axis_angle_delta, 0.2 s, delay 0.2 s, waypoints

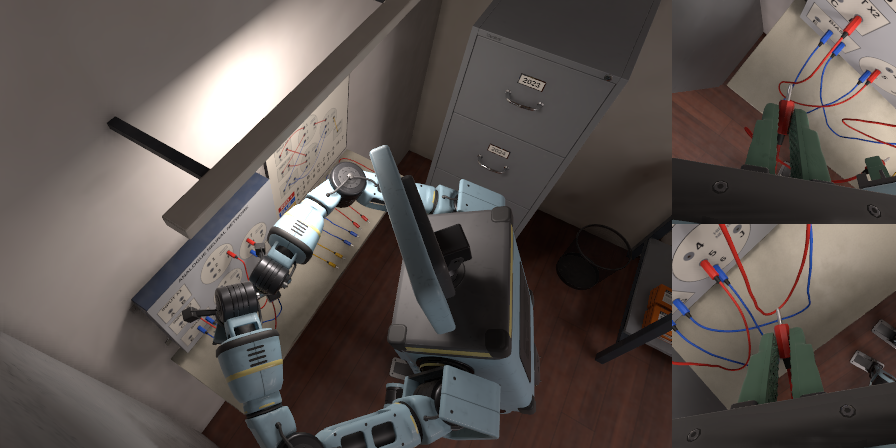R 539 42 264, 23 -21 -95, -72 -69 -2, 11. L 576 203 356, 31 4 -95, 15 -99 0, 11. Base. Camera 253 468 1346, 12 -53 -84, -97 -23 1

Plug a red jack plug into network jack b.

right position: 9.5 0.7 -4.2; rotation: -0.17 -0.36 0.92 27.5; gripper: 0.0
left position: 8.8 -2.3 -0.2; rotation: -0.03 -0.33 -0.94 28.3; gripper: 0.0
base: 0.0 0.0 0.0
